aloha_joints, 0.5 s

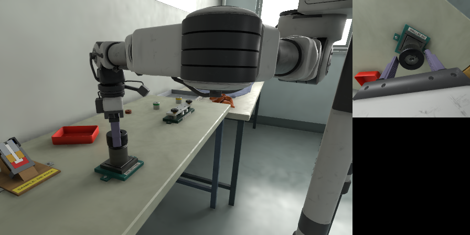R joints -97 94 92 109 86 87 -73, 590 320 105, 0 -1 -100, -88 48 0, 71. Torso joints 644. Base. Camera 74 587 356, 68 -66 -33, -70 -72 1
[-1.691, 1.644, 1.611, 1.900, 1.505, 1.510, -1.274, 0.64, 0.644, 0.000, 0.000, 0.000]

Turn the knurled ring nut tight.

[-1.688, 1.670, 1.630, 1.900, 1.489, 1.489, -2.429, 0.64, 0.643, 0.000, 0.000, 0.000]
